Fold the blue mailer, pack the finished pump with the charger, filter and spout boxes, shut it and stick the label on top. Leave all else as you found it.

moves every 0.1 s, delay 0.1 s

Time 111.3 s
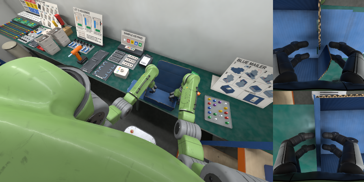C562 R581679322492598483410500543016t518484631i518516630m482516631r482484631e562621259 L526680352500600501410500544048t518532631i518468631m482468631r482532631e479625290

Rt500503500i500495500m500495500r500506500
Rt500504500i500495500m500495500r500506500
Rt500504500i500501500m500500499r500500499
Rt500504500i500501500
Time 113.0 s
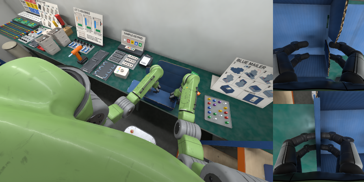C562 R581679323492598484410500543004t518490630i518510630m482510630r482490630e563622260 L536679351501600504410499543048t518532631i518468631m482468631r482533631e483624292

L533500494504500498500
L529500495504500498500r500497500
L524500497504500498500r500497499
L514499499503500498500
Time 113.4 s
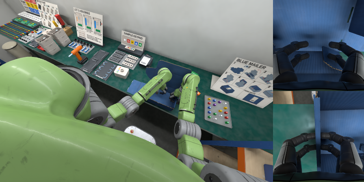C562 R581679323492598484410500543004t518490630i518510630m482510630r482490630e562622260 L549679349504599510409499542048t518532631i518468631m482468631r482533631e489624292

L505500500
hold
hold
hold
hold
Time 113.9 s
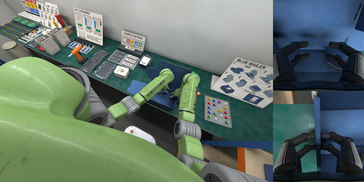C562 R581679323492598484410500543004t518490630i518510630m482510630r482490630e562622260 L552679349505599512409499543048t518532631i518468631m482468631r482531630e490624292

L500500501
L500500502r500500501
hold
Lr500501501
hold
Lr500501500
L496492500499501500500
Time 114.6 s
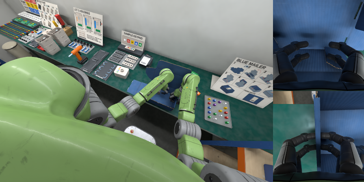C562 R581679323492598484410500543004t518490630i518510630m482510630r482490630e562622260 L552679349505599512410499543048t518532631i518468631m482468631r482531631e490623292

L489479498
L479470499498501500500
L469468502496501499500
L461472506494501497500
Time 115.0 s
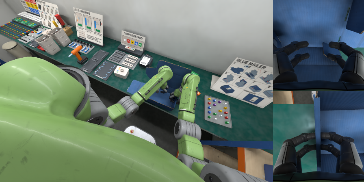C562 R581679323492598484410500543004t518490630i518510630m482510630r482490630e562622260 L547671349506599511410501544048t518532631i518468631m482468631r482532631e487622291

L457478510493502496500
R504505497 L456486514492502495500
R513502494499500500500 L455494519491502493500e483498509
R522501490499501500500 L454501521491502492500
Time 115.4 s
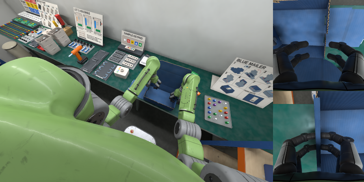C562 R582679323492598484410500543004t518490630i518510630m482510630r482490630e563622260 L530661352513599501412511545048t518532631i518468631m482468631r482532631e479619291

R526501488 L456506521491502493500
R525502487500502501500 L462510517493501495500
R523502488501502503500 L471513513497500496500
R518504490503501507500 L482511508499500498500
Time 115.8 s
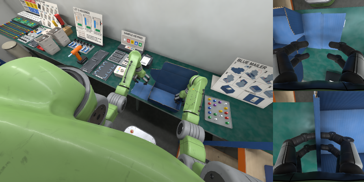C562 R591679318491598484410499544004t518490630i518510630m482510630r482490630e566621257 L511663360524596488415527545048t518532631i518468631m482468631r482532631e472618296

R512505492505500511500 L492506503
R508506494505500510500
hold
R502506497500500502500
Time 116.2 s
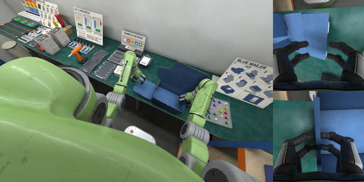C562 R597679316478597491412484544004t518490630i518510630m482510630r482490630e571622256 L506667363526596487416529545048t518532631i518468631m482468631r482532631e471620298

hold
hold
hold
hold
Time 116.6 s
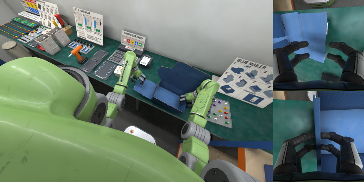C562 R597679317476597492412482544004t518490630i518510630m482510630r482490630e571621256 L506666363526596487415529545048t518532631i518468631m482468631r482532631e471620298

L502499499
hold
hold
hold
L500512498500500499500
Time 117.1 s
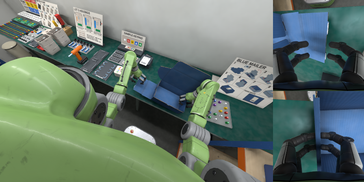C562 R597679317476597492412482544004t518490630i518510630m482510630r482490630e571621256 L507666363526596487415529545048t518532631i518468631m482468631r482532631e471620298

L499524498499500498500
L499528499499499498500
L500527499499499498500
L504524496500500498500
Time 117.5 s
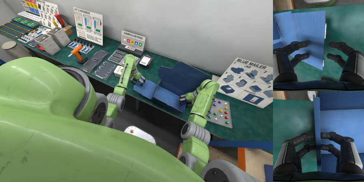C562 R597679317476597492412482544004t518490630i518510630m482510630r482490630e571621256 L506675363528595486416531544048t518532631i518468631m482468631r482532631e470623298

L509519493500500498500
L516508490
L520497489
L519486490501499502500
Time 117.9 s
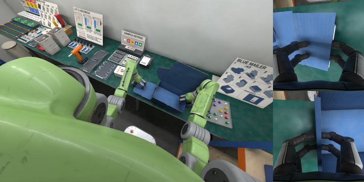C562 R597679317477597492412483544004t518490629i518510630m482511630r482490630e572621256 L510683360530594485417534544048t518532631i518468631m482468631r482532631e471626296

R502506497499500500500m500473479 L516478491501500503500
R501506497498500498500 L516474491501500502500
R499506498497500496500 L518474491501500502500
R498506498497500495500 L521475489501500503500
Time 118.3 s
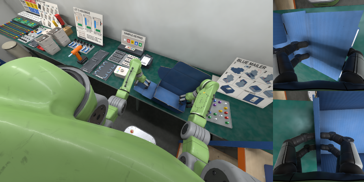C562 R597679317478597491412484544004t518490630i518510630m482511630r482490630e571621256 L517674357528595487415531544048t518532631i518468630m482468631r482533631e472624294

R499506498496500495500 L524478487501500503500
R499506498496501495500 L527481486501501502500t500498500r500497499e510494499
R499506498497500495500 L529483485501501502500e510496500
R499506498496500495500 L530484485501500502500t500498500
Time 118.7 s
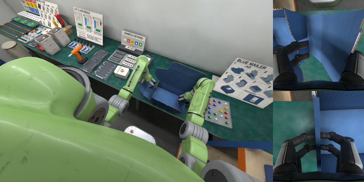C562 R596679317485598487411493545004t518490630i518510630m482510630r482490630e570621257 L526664352524596489414526545049t518533631i518468630m482468631r482534631e476620292

R499506498496501496500 L529486485501500502500r500497499
R500506498498501497500 L529491484501500502500
L530495484501500503500
L531500484t500499499
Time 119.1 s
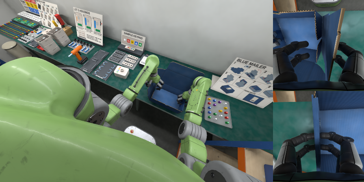C562 R596679317491598485411499545004t518490630i518510630m482510630r482490630e568621258 L539659345520597491413522545048t518532631i518468630m482468631r482532630e481618292

L530506484t500500499
L527513486r500498500
L526519486t500499500
L522522488
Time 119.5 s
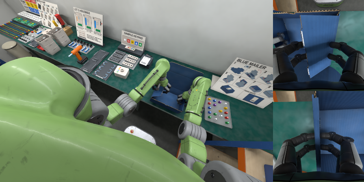C562 R596679317492598485411499545004t518490629i518510630m482510630r482490630e568621258 L551661339518598491413520545049t518533630i518468630m482468631r482534630e487617292

L514519492
L499501500
L486480507r500501501
L478469511500500500500t500501501
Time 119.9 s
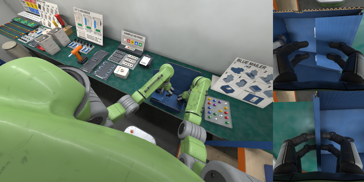C562 R595679318492598484411500545004t518490629i518510630m482510630r482490630e567621258 L556666336518598491413520545047t518531630i518468630m482468631r482530630e488619292

L473465513r500502501
L469466513501500501500r500502500
L465471512502500502500
L460480509503500501500
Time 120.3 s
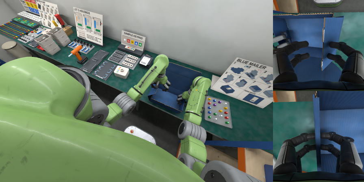C562 R596679317492598484411500545004t518490629i518510630m482510630r482490630e568621258 L545652342518598492413520545048t518532631i518468631m482468631r482532631e484613292

L455487508503500500500
L452491508503500500500
L452494509503500500500r500499500
L454498513503500500500
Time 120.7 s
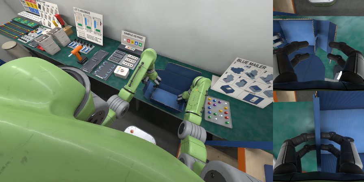C562 R596679317492598484411500545004t518490629i518510630m482510630r482490630e568621258 L526645346519598497413518546048t518532631i518468630m482468631r482533631e475612287

L457502517503500500500
L464503516502500500500
L473504513502500500500
L485502507
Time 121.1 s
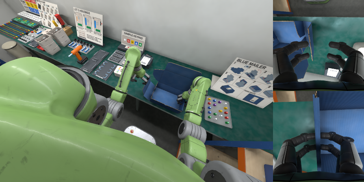C562 R596679317492598484411500545004t518490629i518510630m482510630r482490630e568621258 L508646352521598501413518546048t518532631i518468630m482468631r482532631e469613285

hold
hold
hold
hold
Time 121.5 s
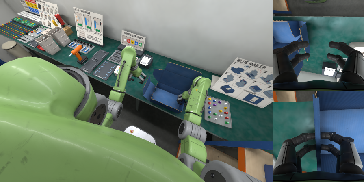C562 R596679317492598484411500545004t518490629i518510630m482510630r482490630e568621258 L504646354521598502413517547048t518532631i518468630m482468631r482532631e469614285

L498514499500499500500
L496528499500498500500t500498500i500504499m500504499r500496499e497512491
Re500501500 L498535499t500499500i500501500m500501500r500499500e497516491
L503537497t500498500i500504499m500504499r500496499
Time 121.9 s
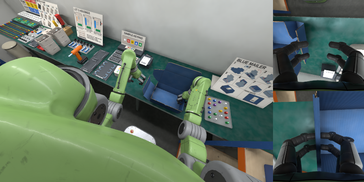C562 R596679317492598484411500545004t518490629i518510630m482510630r482490630e568621258 L503652354520598502413517545047t518532631i518468630m482468631r482531631e468617284

L515528492500500501500t500500499i500499500m500499500r500501500
L527516486499500501500
L534509483498500501500i500498501
Ri500475482 L536504482498500501500
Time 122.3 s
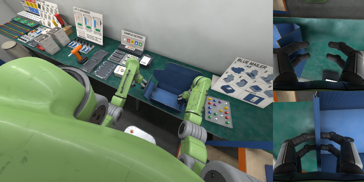C562 R596678317492598484411500545004t518490629i518510630m482510630r482490630e568620258 L508664351519598501412517545045t518531630i518470630m482470630r482530630e468622281

L537501481497500501500
L537500481497500501500
L537502482
L536505482499500500500
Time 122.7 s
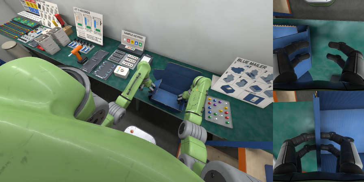C562 R596678317492598484411500545004t518490629i518510630m482510630r482490630e568620258 L524665343517598497412517544046t518531630i518469631m482469630r482531630e472620282

L531515484500500501500
L525524487501500503500t500500501i500498501
L517528491503499506500
L509527494505499509500i500495504
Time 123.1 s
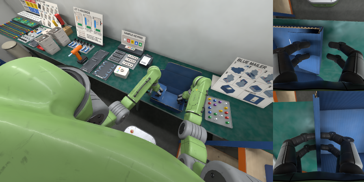C562 R596678318492598484411500545004t518490629i518510630m482510630r482490630e568620258 L538671337515599497412515544043t518531630i518472628m482469630r482531630e477621283

L504516497504500506500i500497503
L501506499
Lm500501500r500499500
Lt500498499i500505498m500504499r500496499
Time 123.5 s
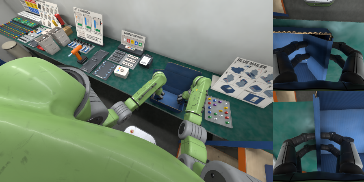C562 R596678318492598484411500545004t518490629i518510630m482510630r482490630e567620258 L540678335506600501410505544048t518531631i518467632m482469630r482531630e479623283

Lt500497500i500507498m500506499r500494499
L499501500500500501500
L498501501500500502500t500496499i500507498m500506499r500493499
L498501501i500506498r500493498
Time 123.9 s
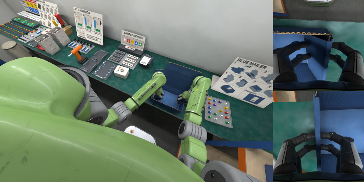C562 R596678317492598484411500545004t518490629i518510630m482510630r482490630e568620258 L540678335506600501410505544043t518529631i518470630m482472630r482529630e479623283

L498501501500500501500t500495498i500508498m500507498r500492498
L498501500500500501500t500496499i500508498m500508498r500492498
L498501500500500502500t500495499i500508498m500508498r500492498
L498501501t500495499i500508498m500508498r500492498
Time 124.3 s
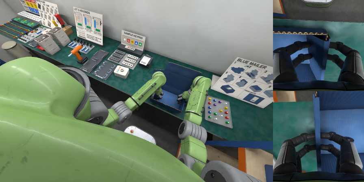C562 R596678317492598484411500545004t518490629i518510630m482510630r482490630e568620258 L538679336504600501410504544032t518524629i518476629m482477629r482523629e479623283

Lt500495499i500508498m500508498r500491498
L499500500500500501500t500495498i500508497m500509497r500490497
L498500500500500502500t500494499i500508497m500509497r500489497
L499501500t500494498i500508497m500509497r500489496
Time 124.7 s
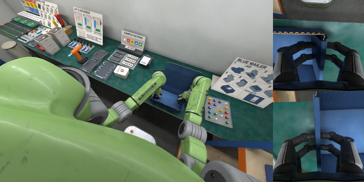C562 R596678317492598484411500545004t518490629i518510630m482510630r482490630e568620258 L537679336503600501410502544020t518519628i518483628m482484628r482518628e480623284

L499501500t500493499i500508498m500509497r500489496
L498501501500500501500t500494498m500510496r500488495
L498501501500500502500t500494498i500509497r500488495
Lt500494497i500511496m500512494r500487494
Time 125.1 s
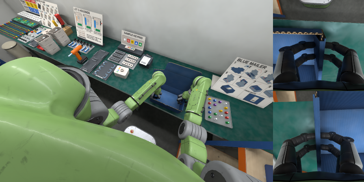C562 R596678318492598484411500545004t518490629i518510630m482510630r482490630e567620258 L537679337501600501410501544014t518515629i518485628m482485628r482515628e480623284

L498502500i500511495m500513494r500487493
Lt500494496i500512494m500513493r500486492
Lt500494496i500512494m500514493r500486492
Lt500493496i500512494r500486492
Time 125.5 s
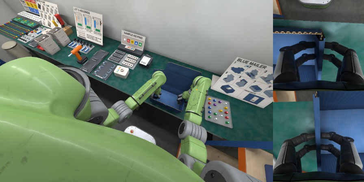C562 R596678318492598484411500545004t518490629i518510630m482510630r482490630e567620258 L536679337501600501410500544011t518514628i518487627m482487628r482514628e480622284

Lr500486492
R500506497 Lt500491497i500513495m500514494r500483492
L500500500499501501500t500495499i500507498m500508497r500490496
L499502500497501501500t500500499i500501499m500501499r500499499
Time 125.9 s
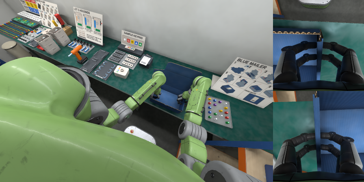C562 R596678317492598484411500545004t518490629i518510630m482510630r482490630e567620258 L536679337500600501410500544005t518511627i518490626m482490627r482512627e480623284

Rt501515490r500527479 L498503501496500502500t500502499i500499499m500499499r500501499
L496504501496500503500t500503499m500499499r500502499
L496505501494500504500t500502500r500502500
L497507500489500505500r500501500
